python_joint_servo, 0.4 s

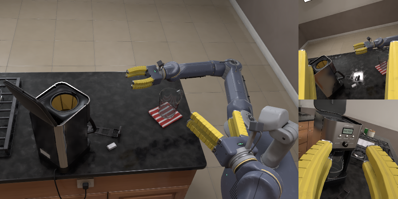R joints 116 104 -114 121 -3 8 -104, 526 -496 1268, 90 43 8, 41 -90 14, 51. L joints 115 42 -38 122 -93 64 11, 320 51 1651, 29 -95 -7, -94 -27 -18, 110. Camera 589 623 2285, -11 -69 -71, -99 2 12
right.servo_j([2.030, 1.813, -1.998, 2.118, -0.047, 0.137, -1.809])
right.gripper.move(0.051)
left.servo_j([2.004, 0.740, -0.666, 2.124, -1.632, 1.120, 0.196])
left.gripper.move(0.110)

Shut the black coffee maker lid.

right.servo_j([2.244, 1.555, -2.209, 2.200, -0.012, -0.378, -1.538])
right.gripper.move(0.050)
left.servo_j([2.003, 0.740, -0.665, 2.124, -1.631, 1.119, 0.195])
